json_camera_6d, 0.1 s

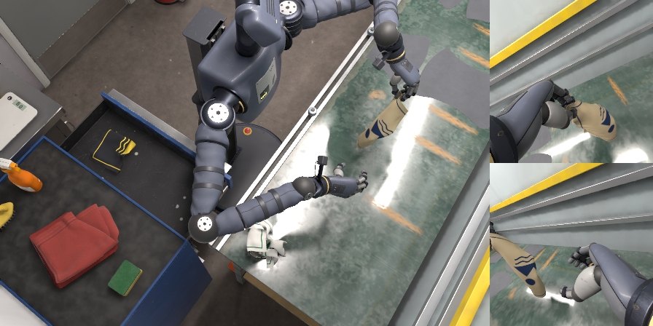R 351 23 1401, 42 -43 80, 88 42 -24, 52, tips 15 14 124, 21 80 125, 4 80 125, -13 81 122, -28 83 110. L 493 -216 1386, -2 54 84, -87 -42 25, 0, tips 16 -46 121, 22 -58 125, 4 -56 124, -12 -53 122, -27 -55 109. Base. Camera 1581, -2 -38 -92
{"right": {"position": [0.351, 0.023, 1.401], "rotation": [0.227, -0.800, -0.555, 0.877, 0.416, -0.242], "gripper": 0.052, "thumb": [0.015, 0.014, 0.124], "index": [0.021, 0.080, 0.125], "middle": [0.004, 0.080, 0.125], "ring": [-0.013, 0.081, 0.122], "little": [-0.028, 0.083, 0.110]}, "left": {"position": [0.493, -0.216, 1.386], "rotation": [-0.486, 0.726, -0.486, -0.874, -0.420, 0.247], "gripper": 0.000, "thumb": [0.016, -0.046, 0.121], "index": [0.022, -0.058, 0.125], "middle": [0.004, -0.056, 0.124], "ring": [-0.012, -0.053, 0.122], "little": [-0.027, -0.055, 0.109]}, "base": [0.000, 0.000, 0.000]}

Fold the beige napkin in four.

{"right": {"position": [0.351, 0.023, 1.401], "rotation": [0.227, -0.800, -0.555, 0.877, 0.416, -0.242], "gripper": 0.051, "thumb": [0.015, 0.013, 0.124], "index": [0.021, 0.080, 0.125], "middle": [0.004, 0.080, 0.125], "ring": [-0.013, 0.080, 0.122], "little": [-0.028, 0.083, 0.110]}, "left": {"position": [0.493, -0.216, 1.386], "rotation": [-0.488, 0.725, -0.487, -0.872, -0.422, 0.247], "gripper": 0.000, "thumb": [0.017, -0.056, 0.116], "index": [0.021, -0.047, 0.121], "middle": [0.005, -0.055, 0.123], "ring": [-0.012, -0.053, 0.122], "little": [-0.028, -0.055, 0.109]}, "base": [0.000, 0.000, 0.000]}
